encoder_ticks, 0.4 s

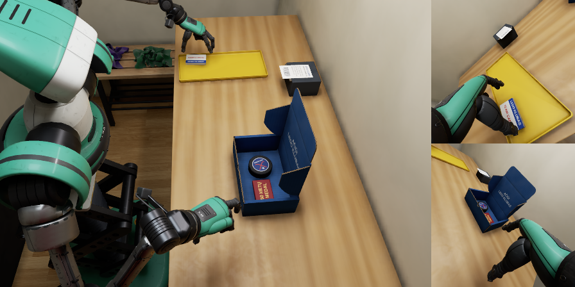R joints 18 41 21 134 71 -95 -7, 421 -265 1024, 17 10 -98, 80 57 20, 96, tips 15 -12 123, 24 102 126, 6 106 126, -10 40 66, -21 39 59. L joints 59 115 -66 107 112 -37 -15, 399 538 943, 2 0 -100, -100 6 -2, 96, tips 15 9 124, 24 -103 125, 7 -103 125, -10 -40 66, -22 -39 59. Torso joints 230. Base. Camera 398 -630 1775, 4 63 -78, 100 -6 0
2252,2516,2290,3569,2858,968,1973,96,15,-12,123,24,102,126,6,106,126,-10,40,66,-21,39,59,2716,3361,1302,3268,3320,1627,1872,96,15,9,124,24,-103,125,7,-103,125,-10,-40,66,-22,-39,59,230,0,0,2048

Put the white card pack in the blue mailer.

2252,2517,2290,3569,2857,968,1974,96,15,-12,124,24,106,124,6,106,126,-10,40,66,-22,40,59,2737,3356,1276,3228,3364,1612,1799,96,15,9,123,24,-102,126,7,-103,125,-10,-40,66,-22,-39,59,230,0,0,2048
